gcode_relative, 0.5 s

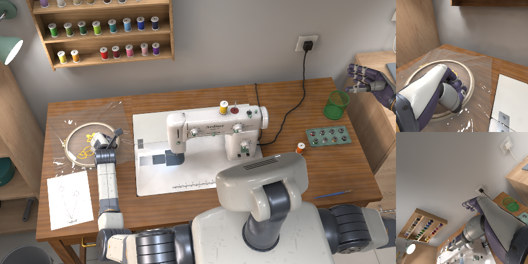R 515 -388 478, 44 89 -13, 87 -46 -18, 96, tips 15 -12 123, 21 106 124, 4 106 125, -13 107 122, -28 104 102. L 701 387 15, 49 -38 -79, -68 -73 -7, 0, tips 22 -44 80, 17 -48 124, 6 -43 74, -10 -40 67, -22 -38 60. Camera -271 192 1402, 57 -9 -82, -13 -99 1

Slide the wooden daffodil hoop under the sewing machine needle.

T2 G91 G1 X0.2 Y0.2 Z-2.1
T2 M100 (index) -0.4 -2.3 0.6
